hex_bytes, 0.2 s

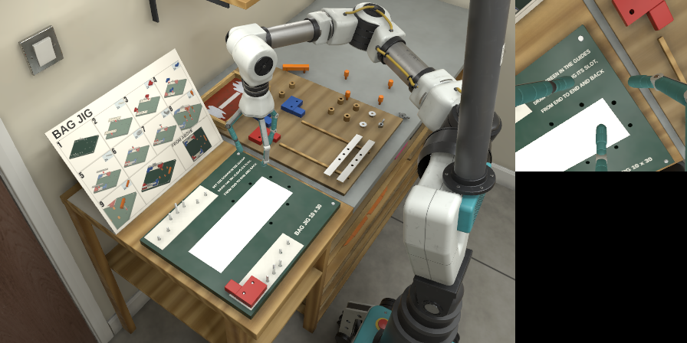R -9 915 921, 0 100 0, 98 0 -19, 78, tips 0 -45 199, 40 23 199, -39 23 199. Base. Camera 1004, -1 73 68, 100 1 0

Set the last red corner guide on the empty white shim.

A8C7728027F87E79EE8CD800800800800800800800800800800800800
